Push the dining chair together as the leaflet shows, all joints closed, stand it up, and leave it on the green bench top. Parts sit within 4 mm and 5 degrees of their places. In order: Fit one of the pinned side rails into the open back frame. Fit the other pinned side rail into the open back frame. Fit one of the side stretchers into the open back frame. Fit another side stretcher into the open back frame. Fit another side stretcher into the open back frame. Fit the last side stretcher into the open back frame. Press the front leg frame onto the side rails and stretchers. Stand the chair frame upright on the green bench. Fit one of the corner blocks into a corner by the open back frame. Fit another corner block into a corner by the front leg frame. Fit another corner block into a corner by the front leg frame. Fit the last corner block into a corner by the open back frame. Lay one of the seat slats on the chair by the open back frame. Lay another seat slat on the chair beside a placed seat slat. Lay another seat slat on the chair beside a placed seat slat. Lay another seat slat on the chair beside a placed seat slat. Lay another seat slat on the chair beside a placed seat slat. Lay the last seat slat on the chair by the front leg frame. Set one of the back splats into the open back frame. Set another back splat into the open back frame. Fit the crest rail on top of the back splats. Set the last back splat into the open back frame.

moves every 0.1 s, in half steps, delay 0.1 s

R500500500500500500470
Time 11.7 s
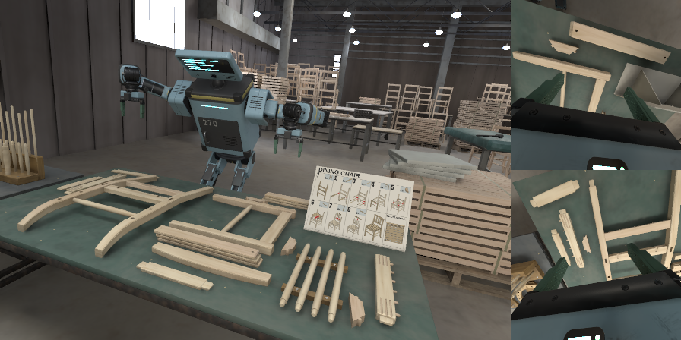C516 R344558663500600501595500467110e316510734 L549584623500600500594500467110e597540683

R489512510497502501500
R471530527497504503500
R457546540494508504500
R450552546491510505500
R446558549491510505500
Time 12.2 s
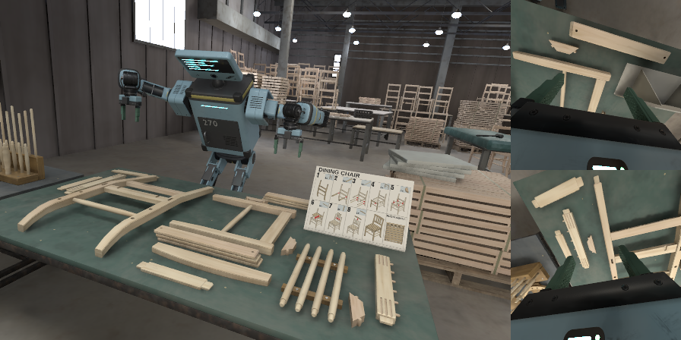C516 R336566671497600497593501462080e314519746 L549584623500600500594500467110e597540683

R443562552491510507500
R440564553489510506500
R438566554489510506500
R438568554491510507500
R440568555491510507500e532566581
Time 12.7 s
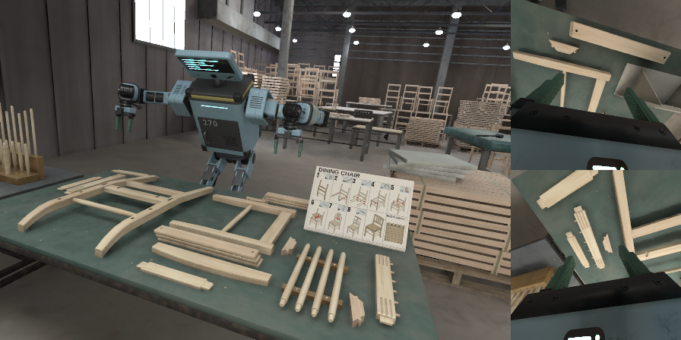C516 R320584685491599488589502454080e317540768 L549584623500600500595500467110e597540683

R440570553488510508500e540562578
R440570553488510508500
R442570554488510508500
R444572554490510509500
R446574555488510508500
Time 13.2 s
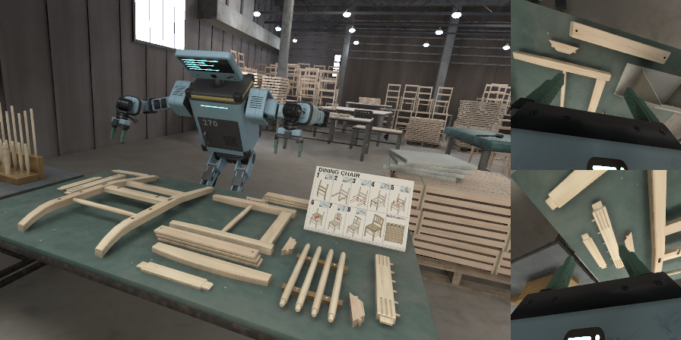C516 R305603700483596478584503446080e330555787 L549584623500600500595500467110e597540683

R448574554488508508500
R448574554488508508500
R454572552488508508500e547526538
R458572552486510507500
R463570550486510507500
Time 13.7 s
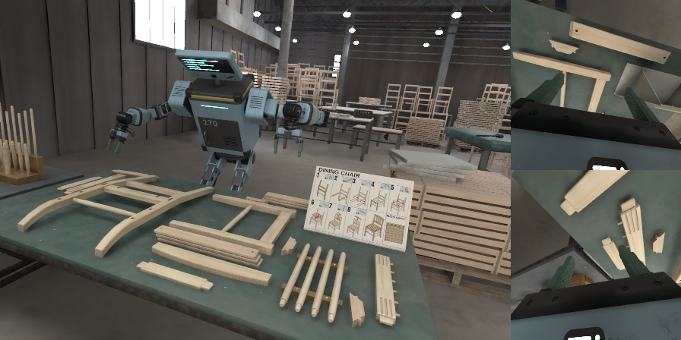C516 R292623714475592469579501439080e343564798 L549584623500600500595500467110e597540683

R469566546488508508500
R474560541491506507500
R484542528494504504500
R493520512
hold
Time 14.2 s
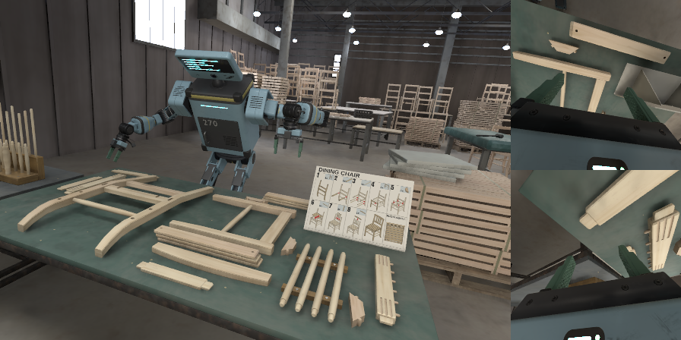C516 R287636723469588464576500435080e350569801 L549584623500600500595500467110e597540683

hold
hold
B501500505
B503500518
B506500536
R500500500 B509499552
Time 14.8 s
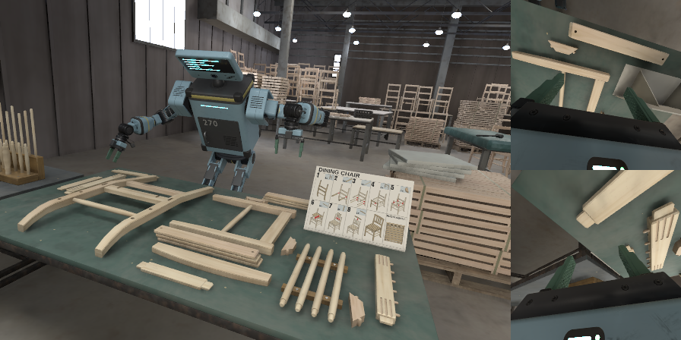C516 R287636716470588463578500438080e347569794 L553584625500600499596500471110e599540689

B511499561
B511500564
B511500563
B509500556
B507499542
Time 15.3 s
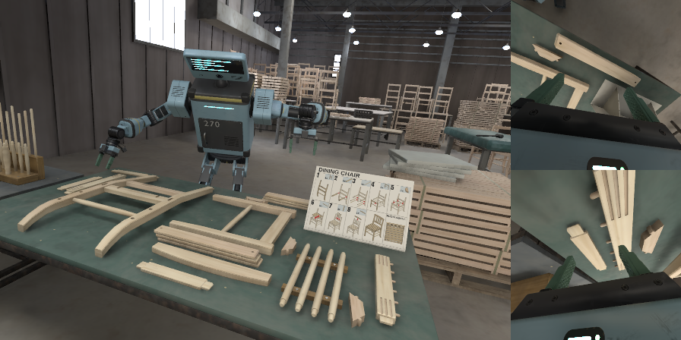C516 R295636672480588457590500457080e335569761 L575584643500600499600500493110e605540716

B504499525
hold
hold
hold
hold
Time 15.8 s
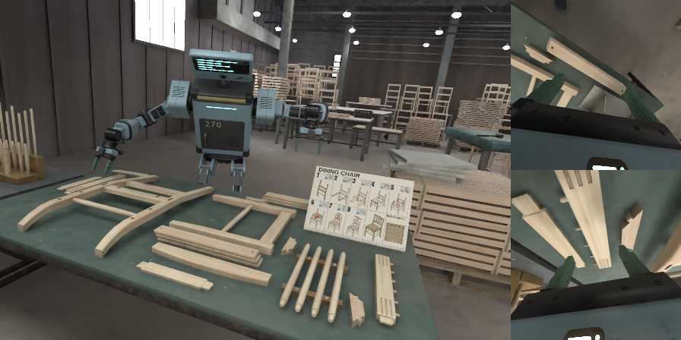C516 R299636661482588456593500463080e334569755 L579584649500600499600500499110e605540722

hold
R499520493
R497540486
R497550481500498500500
R499550482
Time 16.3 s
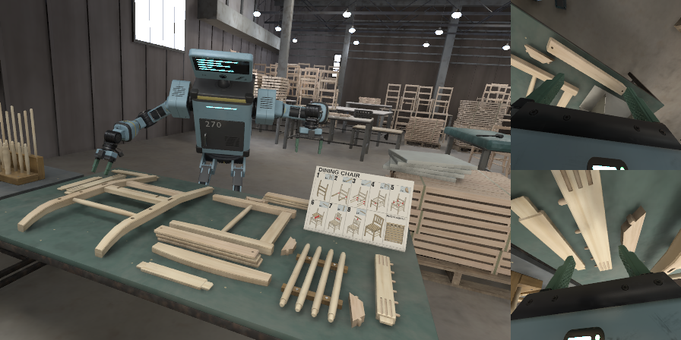C516 R298642659482588456593500463080e333572752 L579584649500600500600500499110e605540722

R497548486
R496544489
R497536492
R499528493
R499516497
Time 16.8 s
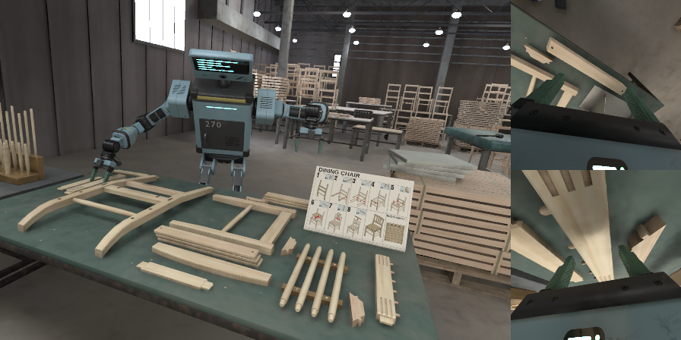C516 R297653656483588456593500464080e333577746 L579584649500600500600500499110e605540722

hold
hold
R500500500500500500460
R500500500500500500460
R500500500500500500460
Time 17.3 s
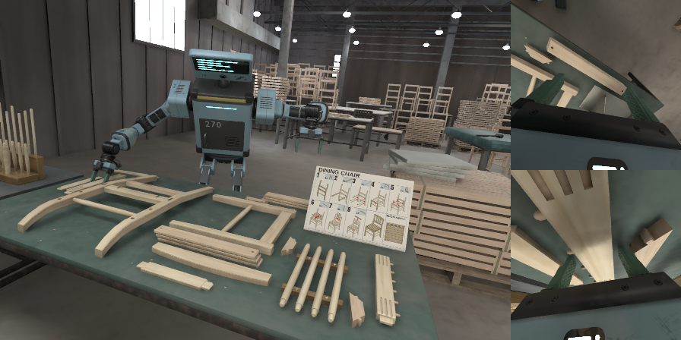C516 R297654655483588456593500464063e333577746 L579584649500600500600500499110e605540722

R500500500500500500460
R500500500500500500490
R500500500500500500490
R500500500500500500490
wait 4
R500478500
R500454500
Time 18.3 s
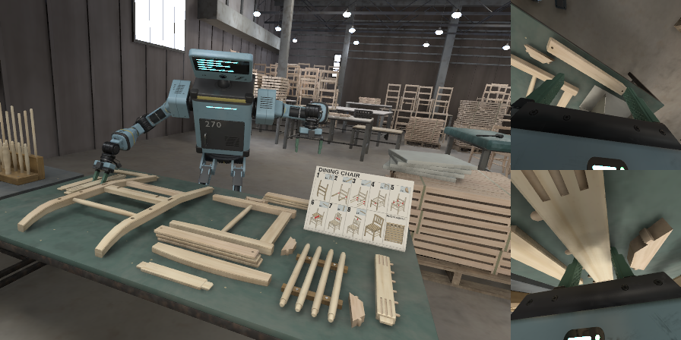C516 R297653656483588456593500464050e333577746 L579584649500600500600500499110e605540722

R501430498500500500500
R500418500501502498500
R501418503499508491500
R502424505498514484500
R501438507499520478500
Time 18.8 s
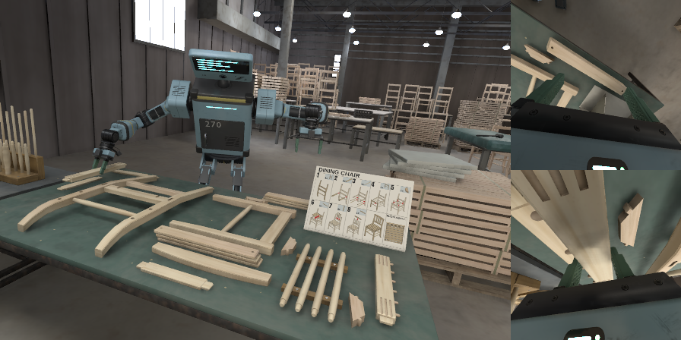C516 R298633656486589457591494458050e331569751 L579584649500600500600500499110e605540722

R499448506498524473500
R499454508499526471500
R499456508499526471500
R499456508499526471500
R497458507497526471500
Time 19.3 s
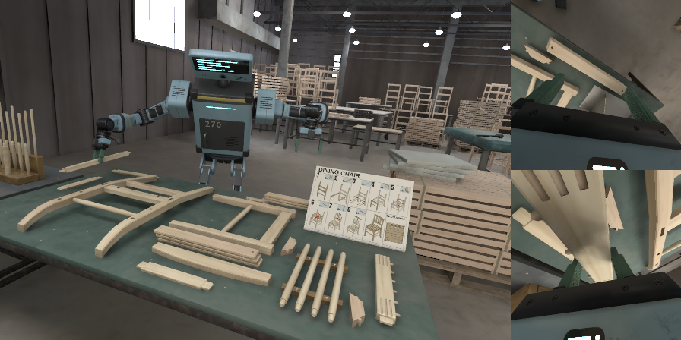C516 R297621658499591458574472438050e330568751 L579584649500600500600500499110e605540722

R497460507498526469500
R496462509500526470500
R494462508499524471500
R492464508499524471500
R492464508500524470500
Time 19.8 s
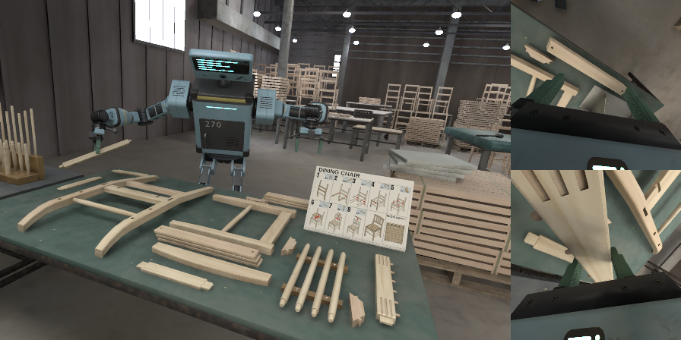C516 R296611660514589456547455424050e329567750 L579584649500600500600500499110e605540722

R492466509500524470500
R492466509500524470500
R491468507502524470500
R491468507502524470500
R488470508502526470500
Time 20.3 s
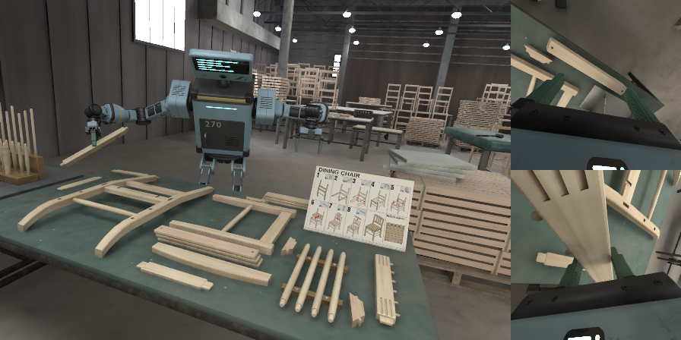C516 R294602662528583452514447416050e328566747 L579584649500600500600500499110e605540722

R488470508500526470500
R489472506500524470500
R487472505502524470500
R487472505502524470500
R487474505502524470500e493490495
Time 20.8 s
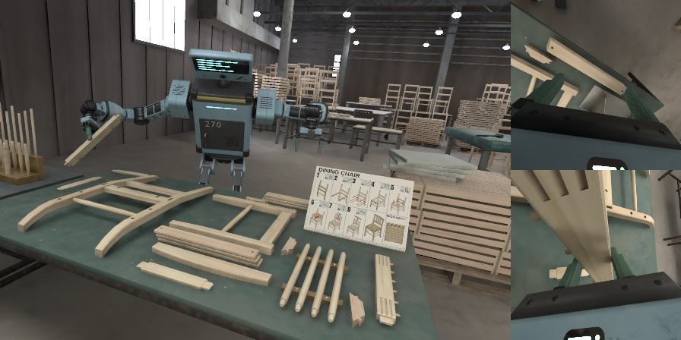C516 R290595664538574445479450416050e326565745 L579584649500600500600500499110e605540722

R487474505502524470500
R485474504502524470500
R485476504502524470500
R483476504504524471500
R484476502504524471500
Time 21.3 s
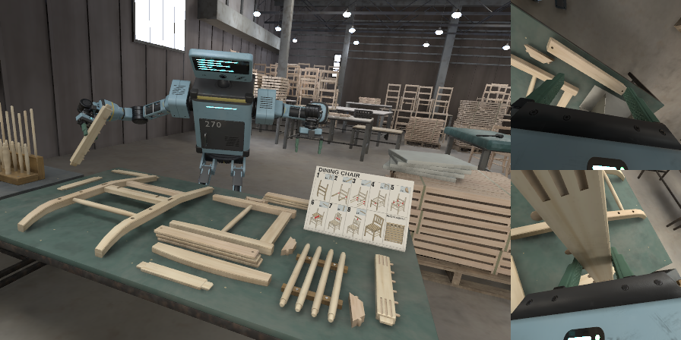C516 R286588665544564438447462424050e325563743 L579584649500600500600500499110e605540722

R485478500504524471500
R485478500504524471500
R485478500504524471500
R485480500504524471500
R483482499503524473500
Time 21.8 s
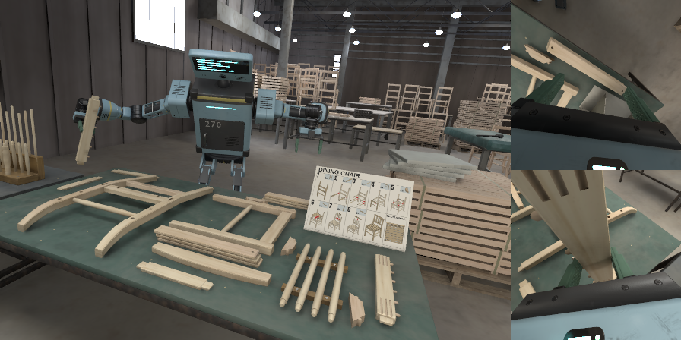C516 R282583665546554430424483438050e324562742 L579584649500600500600500499110e605540722

R484480497502522475500
R484480497503520477500
R486480496503516482500
R490488498503510488500
R496494498500504496500
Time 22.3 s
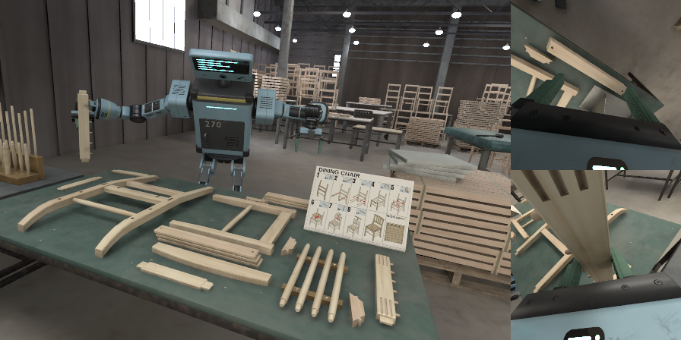C516 R278578665543548424413500451050e323561741 L579584649500600500600500499110e605540722

hold
hold
hold
B496499506
B490497517
B483494531
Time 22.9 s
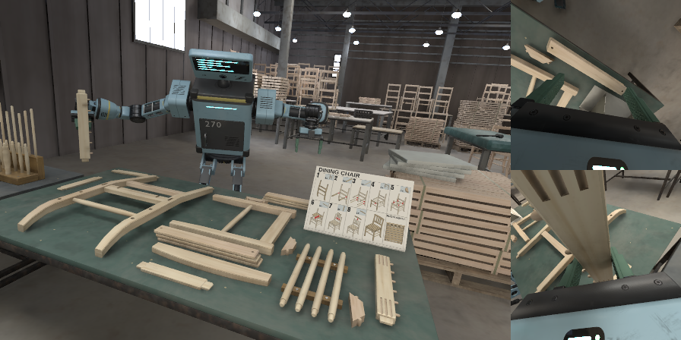C516 R279578663544548424413500450050e322561740 L580584651500600500600500500110e605540727

B477492542
B471490553
B467488562
B463486568
B461485573
